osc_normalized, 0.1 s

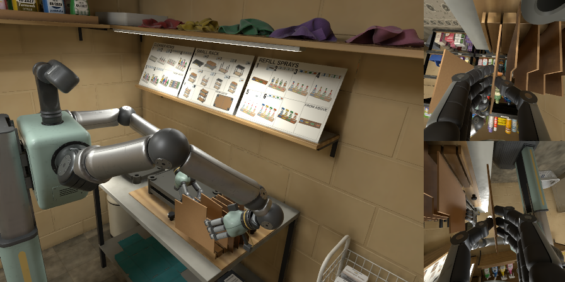R 405 -485 995, -23 79 -57, -97 -24 5, 0, tips 0 -9 143, 23 7 146, 0 7 146, -23 8 146. L 487 -280 944, -3 -82 -57, 100 -2 -3, 0, tips 0 8 144, 23 -8 147, 0 -8 147, -23 -8 147. Base. Camera -122 -1073 1619, 60 71 -37, 78 -63 6

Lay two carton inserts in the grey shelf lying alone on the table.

[0.000, 0.000, 0.000, 0.000, 0.000, 0.000, 1.00, 0.000, 0.000, 0.000, 0.000, 0.000, 0.000, 0.000, 0.000, 0.000, 0.000, 0.000, 0.000, 0.000, 0.003, 0.001, 0.000, 0.000, 0.000, 1.00, 0.000, 0.000, 0.000, 0.000, 0.000, 0.000, 0.000, 0.000, 0.000, 0.000, 0.000, 0.000, 0.000, 0.000, 0.000]
